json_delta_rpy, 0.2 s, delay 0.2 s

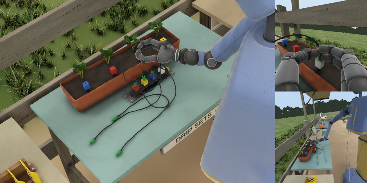R 811 -410 160, 96 27 0, 27 -96 3, 0, tips 0 -14 160, 15 2 160, -15 12 161. Base. Camera -219 844 1622, 44 -52 -73, -82 -56 -10

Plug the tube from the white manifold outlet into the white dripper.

{"arm": {"grip": 0.12, "thumb": {"thumb_x": 0.0, "thumb_y": -22.1, "thumb_z": 8.8}, "index": {"index_x": 0.0, "index_y": 19.0, "index_z": 4.9}, "middle": {"middle_x": 0.0, "middle_y": 20.1, "middle_z": 5.8}}}
